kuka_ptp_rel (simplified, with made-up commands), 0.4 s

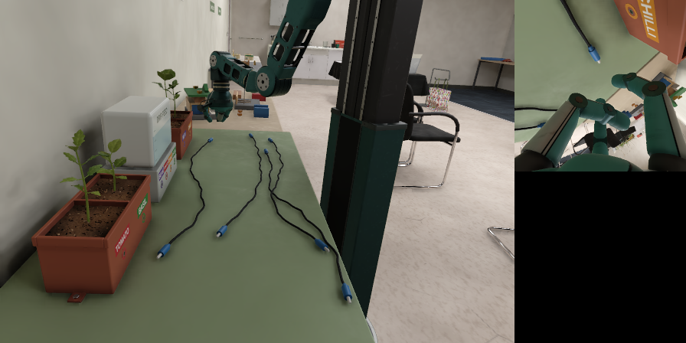R joints 67 19 86 3 -111 27, 234 -441 88, -3 -54 -84, -5 -84 54, 40, tips 0 30 107, 24 14 152, -24 14 152. Torso joints 812. Base. Camera 569 896 434, -33 -87 -37, -94 34 5

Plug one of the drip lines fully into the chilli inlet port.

PTP_REL {A1 -1.48, A2 3.89, A3 -15.23, A4 0.96, A5 9.46, A6 1.61}
GRIP(38.9)
